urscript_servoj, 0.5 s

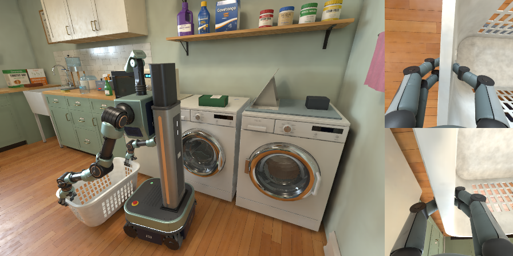R joints -3 1 81 -2 -58 -79, 468 -260 300, 34 -6 -94, 17 98 0, 0, tips 0 -2 142, 12 2 144, -12 5 144. L joints 17 7 56 13 -54 73, 567 283 302, 33 -7 -94, -17 -98 1, 8, tips 0 14 144, 12 -16 146, -12 -6 145. Torso joints 388. Base. Camera -578 945 1195, 29 -89 -35, -95 -30 -3
servoj([-0.0476, 0.0226, 1.4139, -0.0401, -1.0203, -1.3761]) # right
rq_move(255) # right
set_thumb([0.000, -0.002, 0.142]) # right
set_index([0.012, 0.002, 0.144]) # right
set_middle([-0.012, 0.005, 0.144]) # right
servoj([0.3040, 0.1183, 0.9731, 0.2320, -0.9442, 1.2769]) # left
rq_move(240) # left
set_thumb([0.000, 0.014, 0.144]) # left
set_index([0.012, -0.016, 0.146]) # left
set_middle([-0.012, -0.006, 0.145]) # left
set_torso([0.388])
set_base([0.000, 0.000, 0.0000])

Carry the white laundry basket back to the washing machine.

servoj([-0.0496, 0.0224, 1.4150, -0.0433, -1.0180, -1.3724]) # right
set_thumb([0.000, 0.010, 0.135]) # right
set_index([0.012, -0.012, 0.138]) # right
set_middle([-0.012, -0.010, 0.136]) # right
servoj([0.3007, 0.1116, 0.9753, 0.2060, -0.9322, 1.2859]) # left
rq_move(255) # left
set_thumb([0.000, -0.005, 0.135]) # left
set_index([0.012, 0.002, 0.139]) # left
set_middle([-0.012, 0.006, 0.140]) # left
set_base([0.000, 0.000, -0.0001])
